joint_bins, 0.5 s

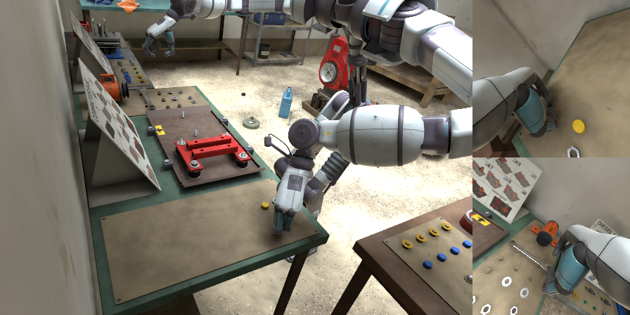R joints 42 79 -18 116 63 -60 28, 646 -462 178, 0 0 -100, 100 9 0, 23, tips 24 28 133, 25 88 135, 9 54 93. L joints 94 76 -100 124 31 -82 116, 562 436 9, 0 0 -100, -61 -79 0, 5, tips 24 -39 133, 27 -74 135, 9 -55 81. Torso joints 453. Base. Camera 978 856 608, -42 -70 -57, -89 44 12

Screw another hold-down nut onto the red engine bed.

128 128 128 128 128 128 128 49 128 128 128 128 128 128 128 128 128 127 117 135 148 125 112 125 0 128 128 128 128 128 128 128 128 128 128 128 128 128
